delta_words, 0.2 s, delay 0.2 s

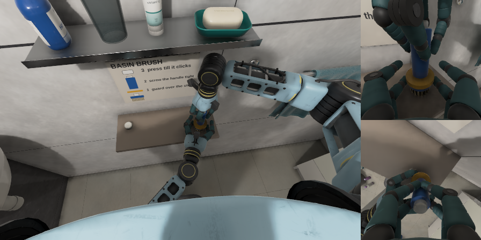R 83 506 323, -1 100 0, 79 1 61, 0, tips 19 -7 129, 19 7 130, -19 13 130, -19 -13 131. L 84 559 317, 28 12 95, 96 0 -28, 70, tips 19 43 131, 19 -43 132, -19 -32 134, -19 29 132. Base. Camera 1504, 0 86 51, 100 0 0

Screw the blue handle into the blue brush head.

R up 1 tipaway 0 open 23t499487502i500513501m500507501r500494500 L down 1 tipaway 0 open 1t500500500i500500500m500516497r500486498 B500500500
